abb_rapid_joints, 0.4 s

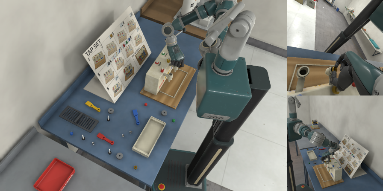R joints 59 107 -93 120 115 -78 -129, 173 -380 968, -1 0 -100, -65 76 1, 5, tips 18 32 107, 18 59 108, 6 45 65, -10 43 57, -22 42 52. Torso joints 799. Base. Camera 303 675 2042, 2 -60 -80, -99 -13 7
MoveAbsJ [59.4,107.0,-93.4,119.6,114.6,-78.1,-128.6], vmax, fine, tool0;
g_MoveTo 5.0;
Set_thumb [18.2,32.1,106.6];
Set_index [18.5,59.2,107.9];
Set_middle [6.5,45.0,64.6];
Set_ring [-10.3,42.5,57.3];
Set_little [-21.9,41.6,52.3];
Set_torso [799.3];
Set_base [0.0,0.0,0.0];

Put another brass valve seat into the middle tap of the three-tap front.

MoveAbsJ [59.3,107.0,-93.5,119.0,114.6,-78.1,-129.2], vmax, fine, tool0;
g_MoveTo 0.0;
Set_thumb [17.6,34.2,105.4];
Set_index [19.5,54.2,105.9];
Set_ring [-10.6,41.9,57.8];
Set_little [-21.6,41.7,52.4];
Set_base [0.0,0.2,0.0];
